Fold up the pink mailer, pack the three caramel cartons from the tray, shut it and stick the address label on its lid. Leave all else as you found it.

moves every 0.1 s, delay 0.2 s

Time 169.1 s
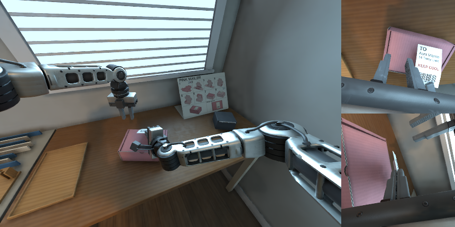C537 R474596343451536580500409541000e571556297 L450589359500600500600500498030e413521299

hold
hold
hold
R500511500 L520512500500500500505e513502507
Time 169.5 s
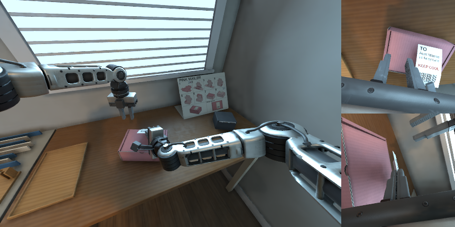C537 R475596343451535580500409541000e571556297 L450589359500600500600500498030e413521299

R499522499 L540523500500500500509e526506513
R500525495 L546529500
R500523492 L542531500
R499524491 L531538498
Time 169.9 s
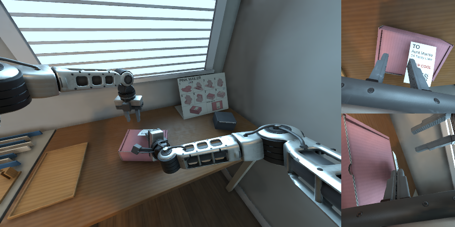C537 R475601343451536580500409541000e570559296 L459594359500600500600500498039e419523302

R499523493 L520544497
R500514496 L509538498
R500504499 L502525499
L500511499e503503501
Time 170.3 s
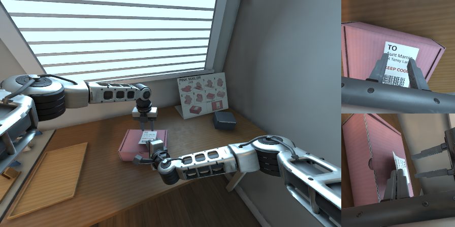C537 R474611339451535580500409541000e569567293 L473611359500600500600500498039e429533306

hold
hold
hold
R500499500500500500512
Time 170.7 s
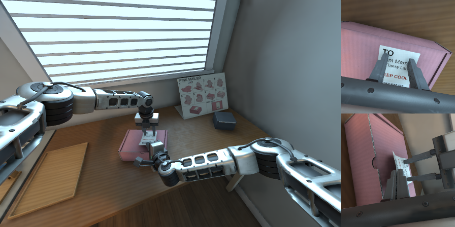C536 R474613339451535580501409541000e569568293 L473617359500600500600500498039e431535307

R500498499500500500518
R501497498
R503496497 L500505500
R509496487e510497500
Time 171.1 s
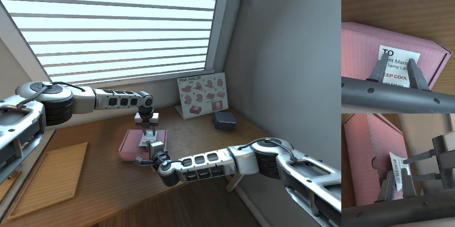C537 R474612339451535580501409540018e569567293 L473617359500600500600500498039e431535307

R517496477500500500512e518498498 L500504499
R528491476e528495496 L500498498
R535483479500500500515e536489494 L500492495
R539478481e540484492 L500491487
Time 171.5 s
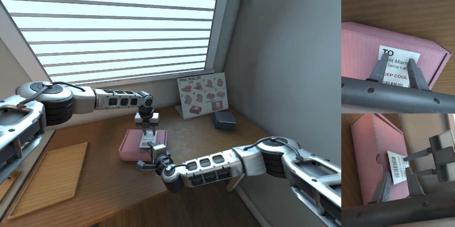C536 R479610333451535580500409541030e573566293 L473616359500600501600500498039e431535307

R541476482500500500515e542482489 L499497481
R542475484e543480485 L499508486
R539477485e540481482 L499512495
R524486491e523489487 L500502497
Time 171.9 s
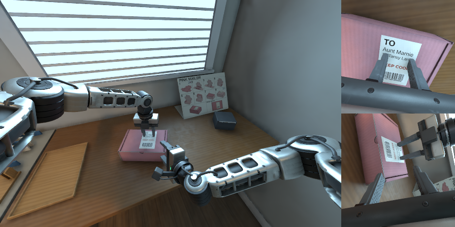C537 R495601324451535580500409541060e591560289 L473614353500600500600500498039e427532305

Re507496496 L500491495
L499491488
L499498481
L500508486
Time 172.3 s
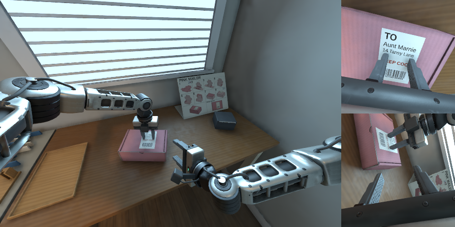C537 R506595319451535580500409541060e602555284 L473615351500600500600500498039e425531305

R500500500 L500513495
L500502498
L500490495
L500491488
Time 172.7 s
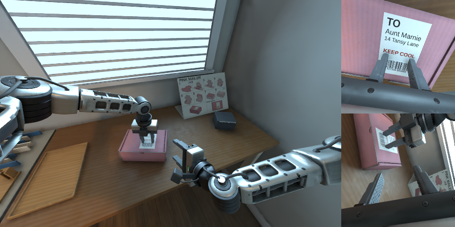C537 R506595319451535580500409541060e602555284 L473617345500600500600500498039e423531304

L500499482e493493497
L500509486
L499511494
L500490499
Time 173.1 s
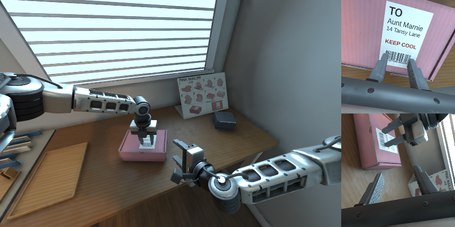C537 R506595319451535580500409541060e602555284 L473615340500600500600500498039e420529303

L498466500500500500505
L486460500
L472467500499500500506e477481486
L463475501
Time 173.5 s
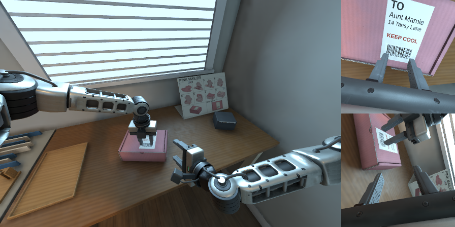C537 R506595319451535580500409541060e602555284 L473610339500600500600500498043e418526302

L458480501500500500506
L456483501
L455483501500500500505
L456482501e476496478
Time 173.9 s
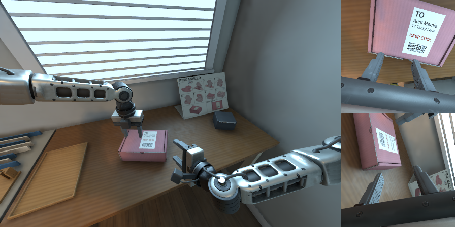C537 R506595319451535580500409541060e602555284 L458598339500600500600500498055e406520294

L459483501e481494480
L475490500e489497488
L492497500
hold
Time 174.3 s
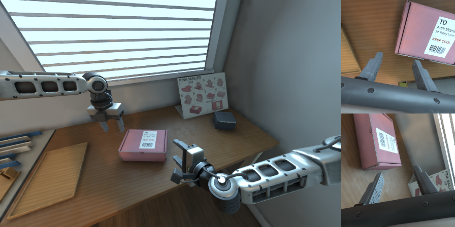C537 R506595319451535580500409541060e602555284 L438590339501600500600499498060e394518284

hold
hold
hold
hold
L500501501
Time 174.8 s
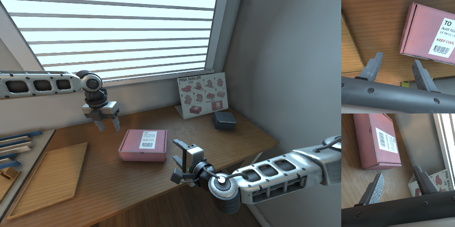C537 R506595319451535580500409541060e602555284 L436589339500600500600500498060e394518283

hold
hold
hold
hold
hold
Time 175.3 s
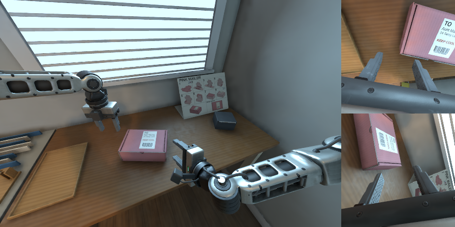C537 R506595319451535580500409541060e602555284 L436589340500600500600500498060e394518283

hold
hold
hold
hold
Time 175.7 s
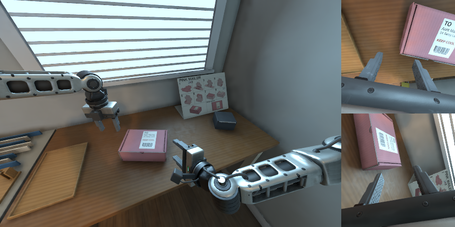C537 R506595319451535580500409541060e602555284 L436589340500600500600500498060e394518283

hold
hold
hold
hold
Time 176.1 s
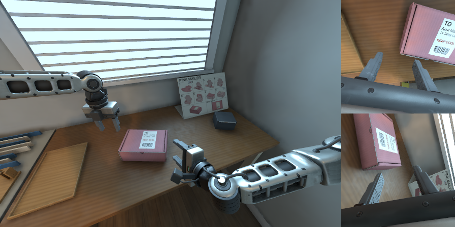C537 R506595319451535580500409541060e602555284 L436589340500600500600500498060e394518283

done
